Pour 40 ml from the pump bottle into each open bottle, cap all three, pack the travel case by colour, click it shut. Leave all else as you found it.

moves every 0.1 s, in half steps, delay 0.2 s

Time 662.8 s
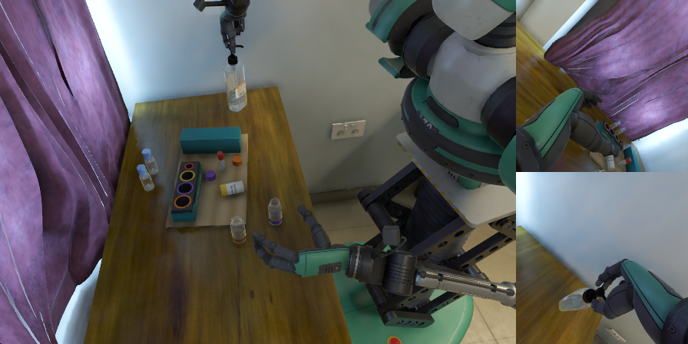C546 R474628515500600500469500595024t515525625i524563626m506564625r490540566l479539560e565580513 L506639351442499581581499558091t515506624i521400625m504400625r488399622l472400605e637653317

Rt500506500i500493500m500495500
Rt500506500i500493499m500495500
R500494500t500501500i499498499m500494500
R500472500t500508498i498495498m500498498
R500448492499492502500t501516495i498492497m500495496r500500497l500500497
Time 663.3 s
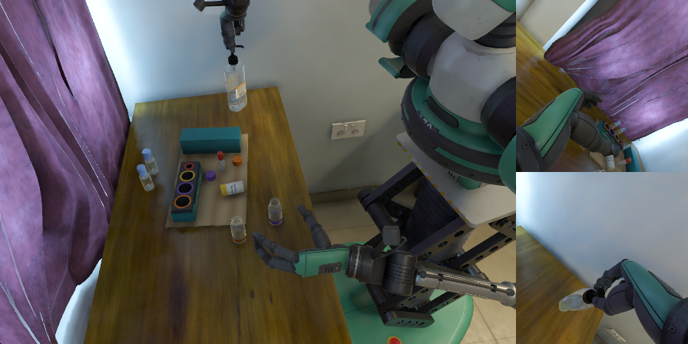C546 R474627515500600500469500595012t515530625i525555626m506557626r490540566l479539560e565580513 L506639351442499581581499558091t515506624i521400625m504400625r488399622l472400605e637653317

R504438464499470502500t502524492i498489496m499493495l501500497
R511440437500446500500m499491495r500500497
R514452421500432500500i497489496m499490496r500500497l501501497
R513462414498426499500m500489495r500500497
R512468412498422499500r500500497l500500498
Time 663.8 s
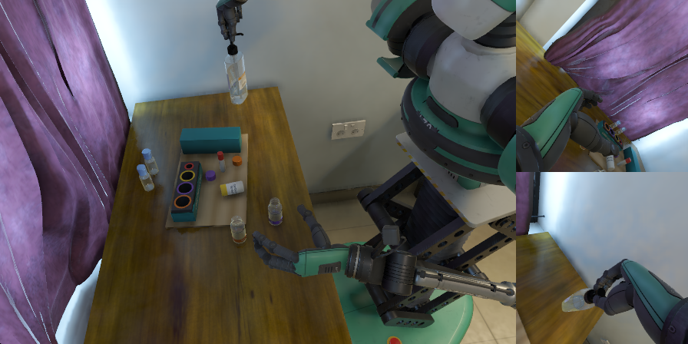C546 R476614506500600500443500582008t515533624i525553626m506557625r490540563l479539557e569578513 L506639351442499581581499558091t515506624i521400625m504400625r488399622l472400605e637653317

R512468412498422501500r500500497l500500498
R514468413498422501500e518508501
R514468413498422499500r500501497l500501498
R513474410498422499500
R513478410498422501500
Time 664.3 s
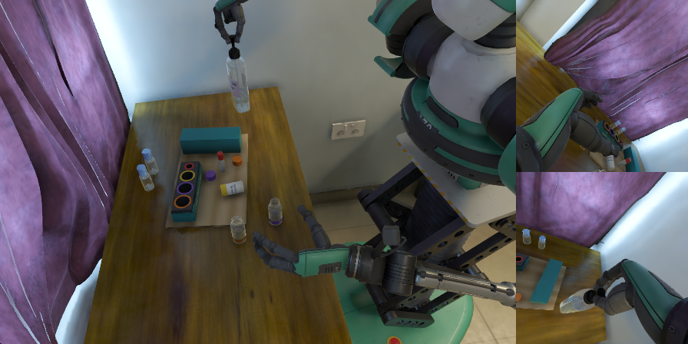C546 R479606482500600500403500524008t515532625i525553626m507558625r491540559l479540553e578577513 L506639351442499581581499558091t515506624i521400625m504400625r488399622l472400605e637653317

R513484408498422501500t503521493r499501499l500501499
R514486406498424499500
R514492406498424499500
R512496406498422499500r500502499
R512498406498422499500
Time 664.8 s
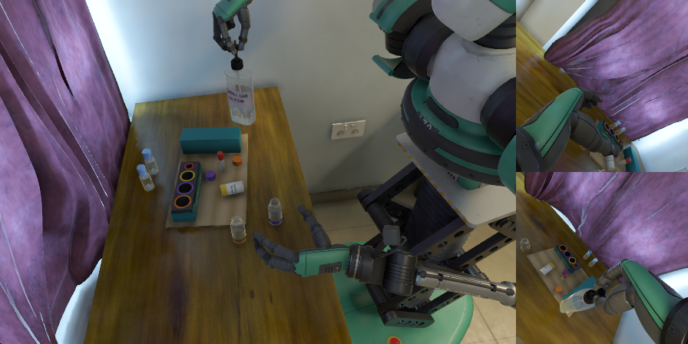C546 R483602457500600501411500454008t515532625i525553626m507558625r490541557l478542552e572580513 L506639351442499581581499558091t515506624i521400625m504400625r488399622l472400605e637653317

R514498406498422499500
R516498407498422499500
R514498406500424500500
R514500406500424500500
R514500406500424500500e400520435
